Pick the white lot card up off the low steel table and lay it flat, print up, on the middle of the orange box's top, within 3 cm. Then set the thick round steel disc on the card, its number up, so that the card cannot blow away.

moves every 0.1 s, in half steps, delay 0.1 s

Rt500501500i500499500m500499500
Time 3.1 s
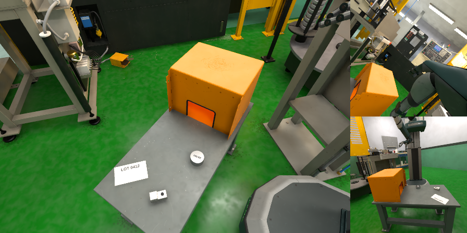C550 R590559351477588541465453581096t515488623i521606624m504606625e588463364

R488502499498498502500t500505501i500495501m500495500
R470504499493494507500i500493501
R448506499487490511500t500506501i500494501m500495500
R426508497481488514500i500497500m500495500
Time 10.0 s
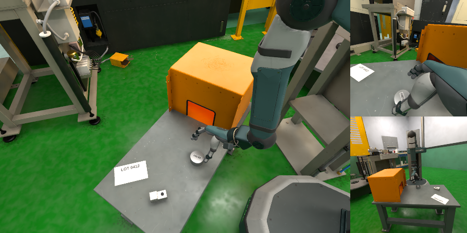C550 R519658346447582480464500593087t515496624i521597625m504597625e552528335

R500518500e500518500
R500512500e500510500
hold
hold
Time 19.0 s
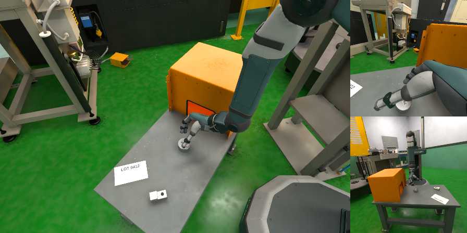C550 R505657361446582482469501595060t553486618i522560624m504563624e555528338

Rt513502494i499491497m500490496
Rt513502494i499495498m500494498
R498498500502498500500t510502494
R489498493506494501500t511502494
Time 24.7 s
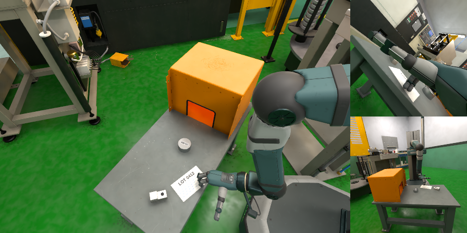C550 R520677318449585516419447526014t623519541i519546619m505549620e547563314

R502486498i501495500m500497499
R500472500500500502500i501499501m500496499
R495476506503500510500i501505503m500499500
R491490509506502519500i501506503m500501501
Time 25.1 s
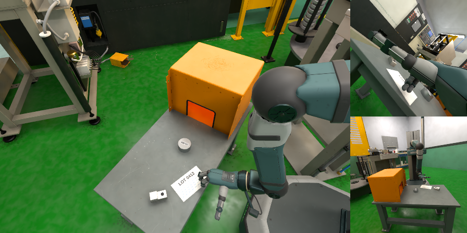C550 R520674318448584516420446526010t623519541i520541619m504546619e546561314

R487498513508502523500i500505502m500502501
R489502513508502525500
R489504513510502525500m500501500
R489506513508502523500
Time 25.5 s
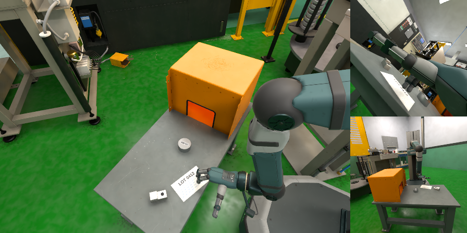C550 R517673321436574521430432524014t623519541i521547621m504547620e548567314

R493514509506502517500
R498522504
R498522502502500504500
R498518500
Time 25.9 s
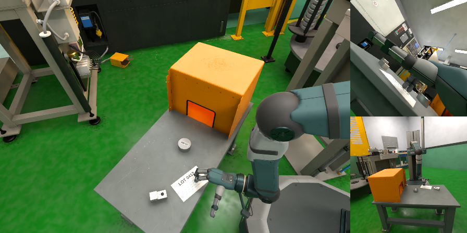C550 R515676323429566525438425522014t623519541i521547621m504548620e552576314

R502512500
hold
R500504500i500499499
Ri500498498m500498500
R502504498
R517504490498498498500i499497498m501497500
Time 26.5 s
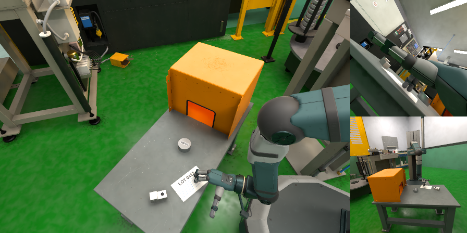C550 R515678323428565525438424521015t623519541i521548621m504549620e553579314

R532504479i499497499m501496499
R539504474500496498500i499497500m500494497
R535504475m500493495
R524504484i501498500m500493493
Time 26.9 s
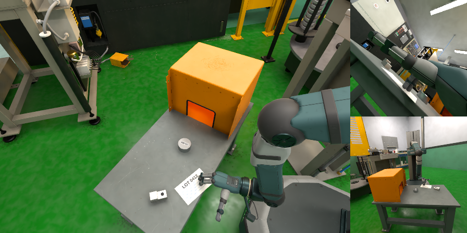C550 R520678320428565524438424521015t623519541i520547621m505549622e554579312

R509504495498500500500i502499500
Ri502500500m499495495
Ri501500499m499498499
Rt498492508i500500499m499501503
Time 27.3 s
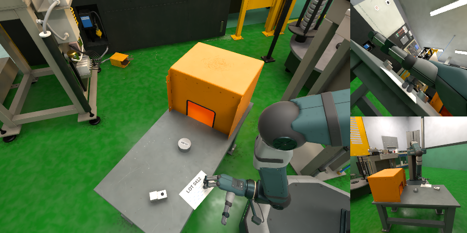C550 R523678318428565523438424520013t623519541i522547622m505545616e554580312

Rt496480510i498501498m500502504
Rt494475507i498500499m501503505
Rt493478508m501504505
Rt492483510i500500501m502503504
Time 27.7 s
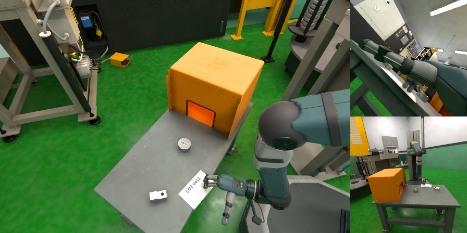C550 R523678318428565523438424520030t620503551i520547620m504548620e554580312

Rt491488514
Rt491489512m500497498
Rt491490510i501498501m499494495
Rt489489510m499493494
